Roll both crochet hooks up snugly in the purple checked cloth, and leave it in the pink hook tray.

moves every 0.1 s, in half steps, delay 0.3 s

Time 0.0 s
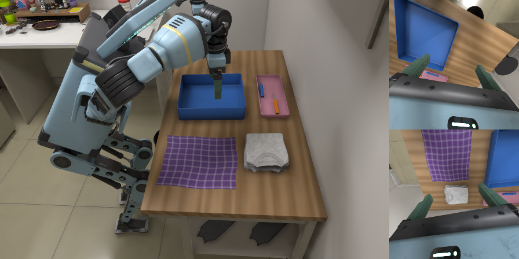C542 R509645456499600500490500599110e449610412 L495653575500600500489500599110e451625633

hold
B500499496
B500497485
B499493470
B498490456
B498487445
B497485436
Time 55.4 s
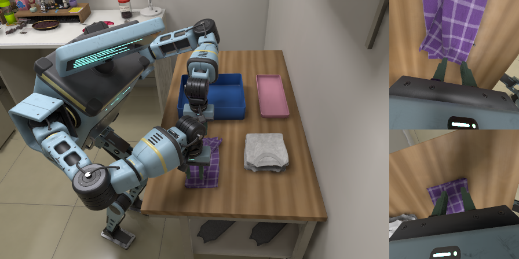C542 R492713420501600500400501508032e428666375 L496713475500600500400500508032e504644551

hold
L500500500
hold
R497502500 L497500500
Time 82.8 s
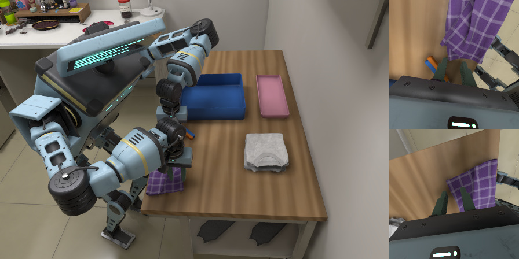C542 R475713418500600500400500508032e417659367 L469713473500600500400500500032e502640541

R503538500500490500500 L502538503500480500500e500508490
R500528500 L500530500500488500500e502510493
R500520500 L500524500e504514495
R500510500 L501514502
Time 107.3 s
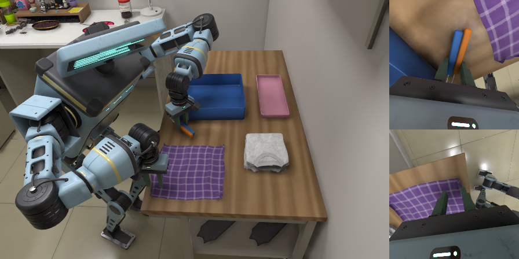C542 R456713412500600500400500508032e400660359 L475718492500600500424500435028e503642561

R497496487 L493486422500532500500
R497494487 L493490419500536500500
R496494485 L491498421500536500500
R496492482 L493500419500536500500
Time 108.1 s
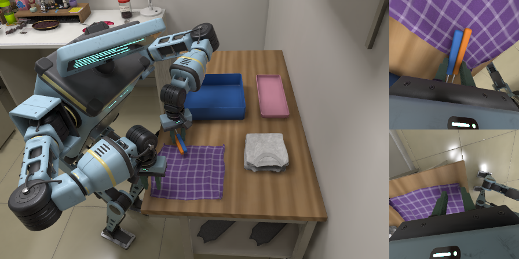C542 R455711408500600500400500508032e396660358 L473715465500600501405500468028e502642534

R496494485 L493502419500534500500e470512429
R497494487 L495518428497524500500
R497496490e492492499 L495532441497514500500
R498496491 L497536464
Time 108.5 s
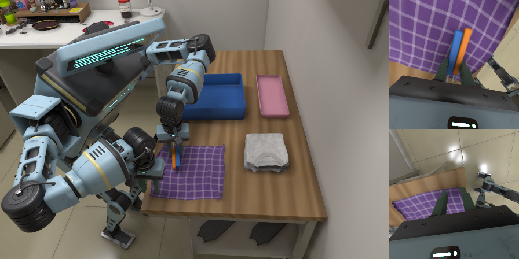C542 R454709404500600500400500508032e393660357 L471715447500600501400500495028e497646519

R499496493 L499530486500502500514
L500516497
hold
L500500500
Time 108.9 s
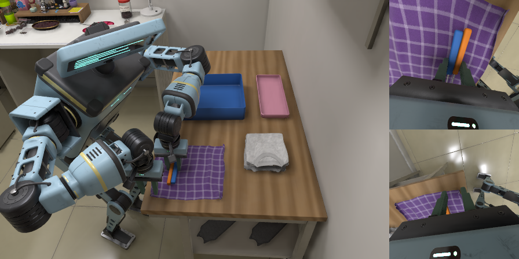C542 R453708401500600500400500508032e391659356 L470720435500600500400500508028e492651508

L500496500
R501504507 L498478501
R501506514 L498458507500500500490
R502508522 L491458527
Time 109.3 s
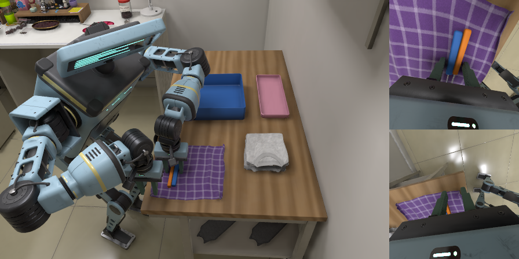C542 R453708401500600500400500508032e391659356 L470722434500600500400500508042e492652507

R502510526 L481468550
R502512529 L473482569
R502514532 L467492581
R502512529 L465500585e519480554
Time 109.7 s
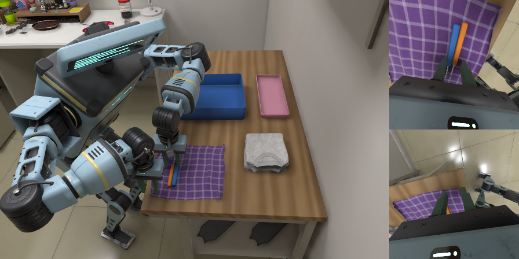C542 R453709404500600500400500508032e393659357 L469715438500600500400500508032e493649510

R502510526 L468500583e515478552
R502508519 L474500568
R501506514 L481500550
L490500526
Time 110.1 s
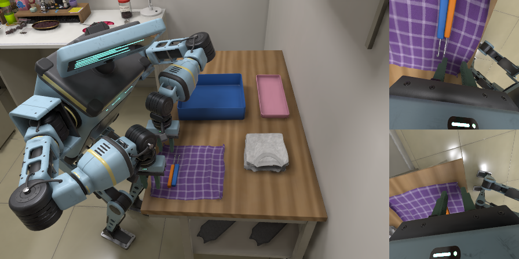C542 R454712410500600500400500508032e397660358 L462713455500600500400500508032e498644521

hold
R500500500
hold
hold
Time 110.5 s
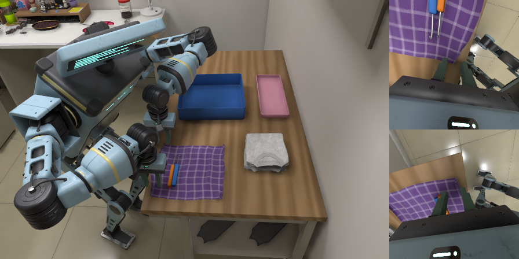C542 R454713413500600500400500508032e400660359 L458713464500600500400500508032e499642528

hold
R493518498 L499520498
R488536497 L498538497
R489542499 L498542497
R494536499 L499534498
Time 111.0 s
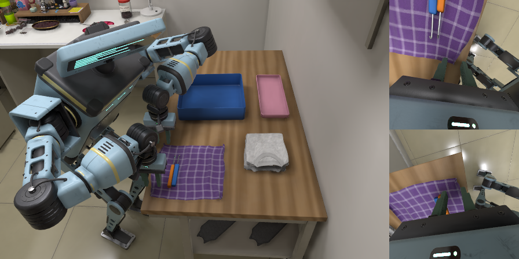C542 R454713413500600500400500508032e400660359 L458713464500600500400500508032e499642528

R499528498 L500526500
R500520500 L500518500
L500510500
hold
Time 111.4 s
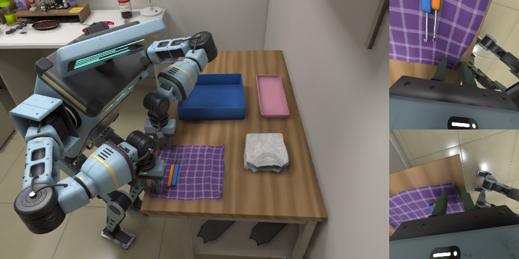C542 R452721413500600500400500508032e398664358 L458721464500600501400500508032e500646526

R500504500 L500504500500500500500
R500504500500500500492 L500504500500500500492
hold
hold
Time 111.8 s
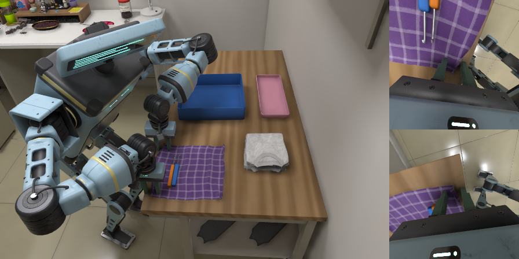C542 R452723413500600500400500508032e398665358 L458723464500600500400500508032e500647525

hold
hold
L498504501500500500497
L498504501500500500490
hold
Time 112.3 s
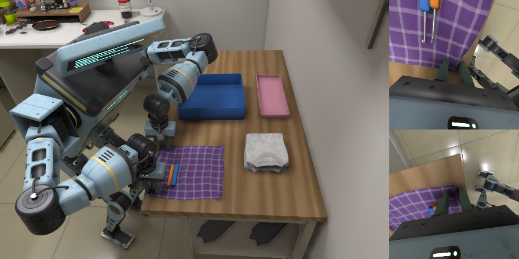C542 R452723413501600500400501508025e398665358 L458723464500600500400500508025e500647525

R499504498500500503492
hold
hold
R497504500500500500497
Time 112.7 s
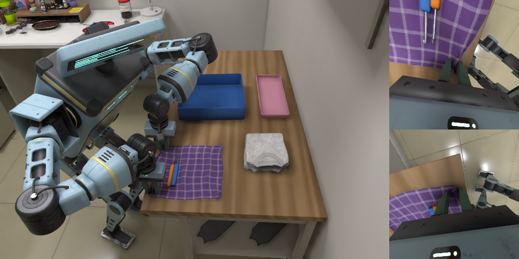C542 R452723413501600500400501508025e398665358 L458723464501600500400501508015e500647525

hold
hold
R497504500500500503494 L498504501501500502493
hold
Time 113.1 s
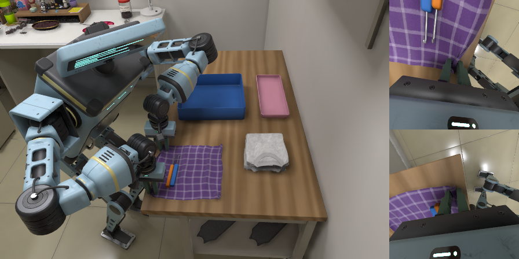C542 R452723413501600500400501508015e398665358 L458723464501600500400501508015e500647525

R499504498 L500504503
hold
hold
hold
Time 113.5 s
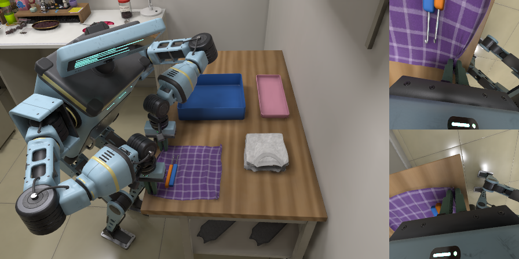C542 R452723413500600500400500508008e398665358 L458723464501600500400501508008e500647525

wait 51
R500494500 L500494500
R498484501e500486500 L500484500
R498486501 L499486498
L500494500
R500500500
hold
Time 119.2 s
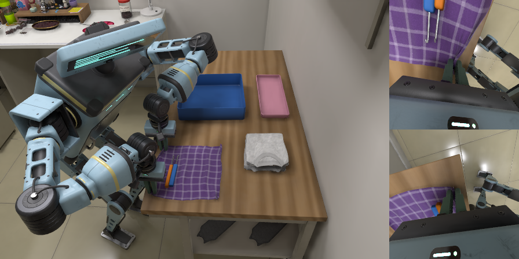C542 R452721413500600500400500508008e398664358 L458721464500600500400500508008e500646526

hold
hold
R514482499 L514484499
R533466497 L529470498
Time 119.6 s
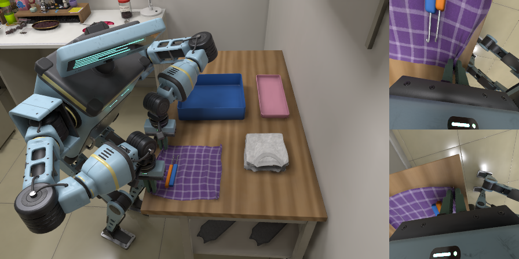C542 R452721413500600500400500508008e398663358 L458721464500600500400500508008e500646526

R549464498 L543470497
R558476496 L552482495
R562496495 L558498496
R562514495e540502519 L556514497e506510518
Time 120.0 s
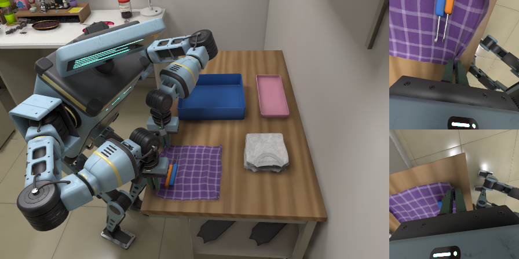C542 R457716412500600500400500508008e400662359 L462717463500600500400500508008e500645528

R553528497e535506516 L550524496e507512512
R540530496499500498516 L538524496500500500516
R523522497 L522516498
L507506499
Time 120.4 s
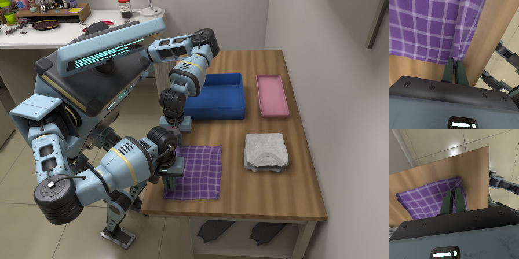C542 R470716411500600500400500508008e409661363 L474717463500600500400500508008e502646533

hold
R503500500 L503500500
R526498498 L526498498
R555492495501500502508 L555492495500500500508
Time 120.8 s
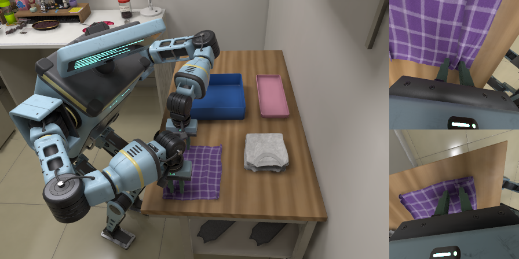C542 R474720411500600499400500508024e413663365 L478720462500600501400500508024e503648534

R578480495 L579480494
R591470493 L591470493
R598470492e563482552 L598472492
R596480493 L595480492
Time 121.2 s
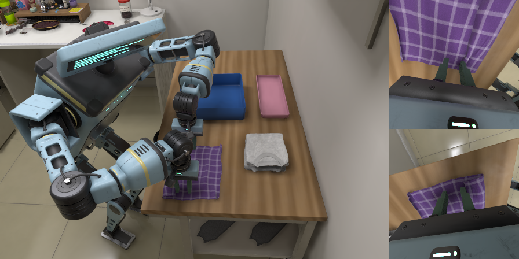C542 R482719410499600500400499508032e417663367 L486719462500600501400500508032e503649535

R582490495 L582490495
R561496493 L562498495
R534498494 L533500497
R512500499
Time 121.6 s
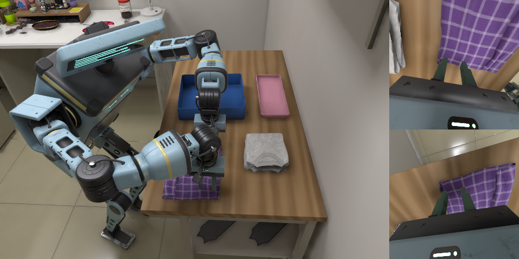C542 R502713409499600500400499508032e430660378 L506713460500600501400500508032e504649537

hold
hold
R501520502499502498500 L505518504500504500500
R502538503500506500500 L509536508498506501500e504510505
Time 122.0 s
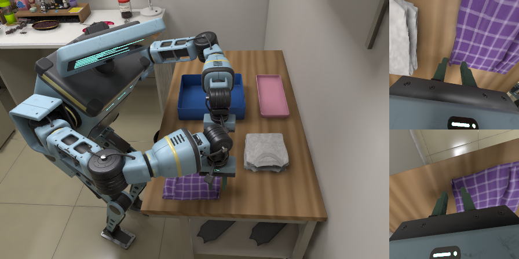C542 R508713408499600500400499508032e436660384 L513713460500600501400500508032e504651536

R501542504 L508542507e503514508
R501534502 L502536503500502500500
R500526500 L498528501
R500520500 L499518498
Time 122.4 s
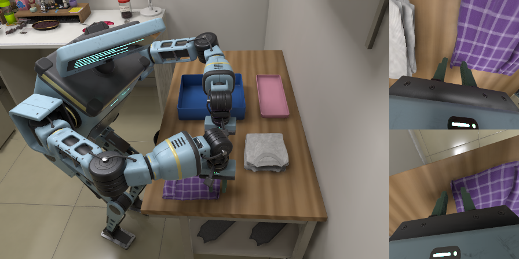C542 R509719409499600500401499511032e436663384 L514719461500600500401500510032e504652537

L500510500
L500504500
R500504500500502500492 L500504500500500500492
hold
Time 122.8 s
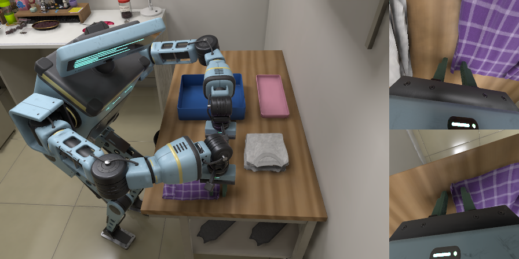C542 R509723409500600500401500511032e436665384 L514723461500600500401500511032e505655536

L501504502
hold
R502504499502500499492 L501504502500500500492
hold
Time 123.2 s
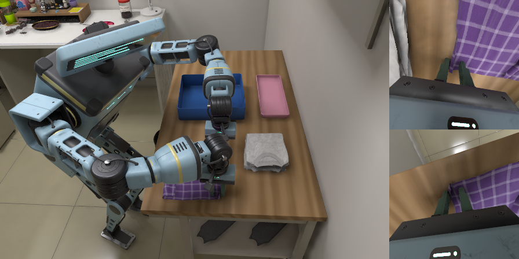C542 R509723409499600500401499512024e436666384 L514723461500600500401500511024e505655536

R500504497
hold
R502504499499500498492 L501504502500500500492
hold
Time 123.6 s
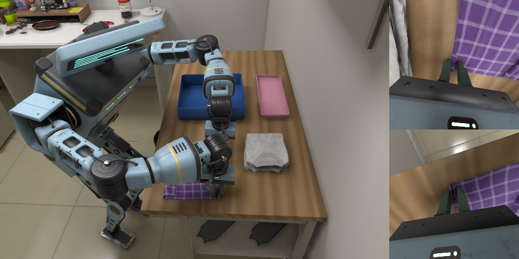C542 R509723409500600500401500512017e436666384 L514723461500600500401500511016e505655537

R500504497
hold
R500504497500500500495
hold
hold
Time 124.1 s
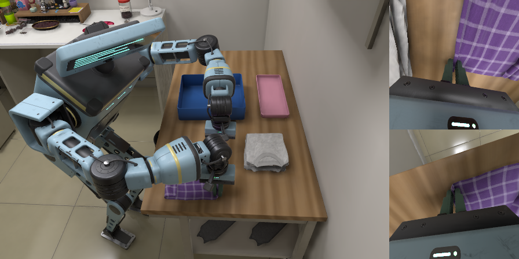C542 R509723409500600500401500511007e436666384 L514723461500600500401500511008e505655537

hold
R502504499498500501500
hold
hold
hold
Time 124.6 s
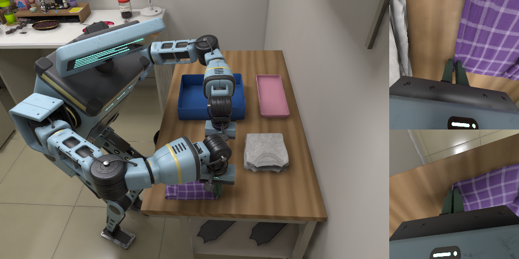C542 R509723409501600500401501511002e436666383 L514723461500600500401500511008e505655537

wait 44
R500492500 L501494502
R500484500 L502484499
R500486500 L500484497
R500494500
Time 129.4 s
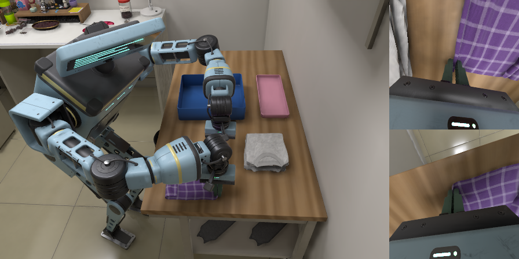C542 R509723409500600500401500511002e436666384 L514723461500600500401500511008e505655537

hold
hold
hold
R488474501e490482490 L488474501
R474448502e480466480 L474446502
